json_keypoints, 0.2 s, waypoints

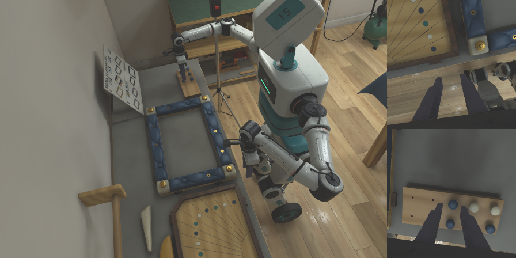R 467 -492 84, 0 1 -100, 3 -100 -1, 38. L 333 309 177, 0 0 -100, -8 -100 0, 38. Base. Camera 586 918 1242, -6 -64 -76, -97 21 -10
{"right": {"points": [466.9, -493.4, 203.9, 465.9, -463.3, 84.1, 467.4, -521.3, 83.6]}, "left": {"points": [332.7, 308.5, 296.5, 330.2, 279.8, 176.4, 334.8, 338.0, 176.6]}, "base": [0.0, 0.0, 0.000]}

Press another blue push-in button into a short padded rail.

{"right": {"points": [468.2, -496.6, 194.0, 467.9, -467.4, 74.1, 467.9, -525.4, 74.0]}, "left": {"points": [332.8, 308.5, 296.4, 330.3, 279.8, 176.3, 334.9, 338.0, 176.5]}}
